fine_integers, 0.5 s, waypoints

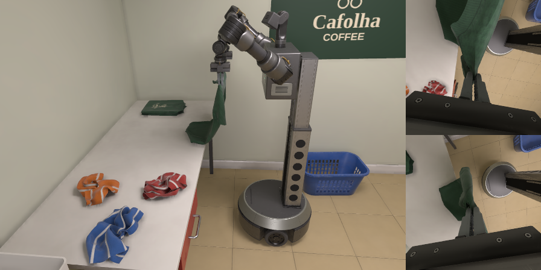R 394 -137 1232, 0 0 -100, -100 1 0, 4. L 396 175 1231, -1 0 -100, -100 1 1, 6. Base. Camera 283 1774 1723, 13 -88 -46, -99 -12 -4
39377,-13664,123226,-22073,22353,-53,381,39616,17459,123139,22014,-22344,-47,603,0,0,0

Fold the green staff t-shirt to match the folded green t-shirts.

38915,-13291,122012,-22096,22338,-66,0,39154,17830,121926,22012,-22350,-53,723,7,0,0
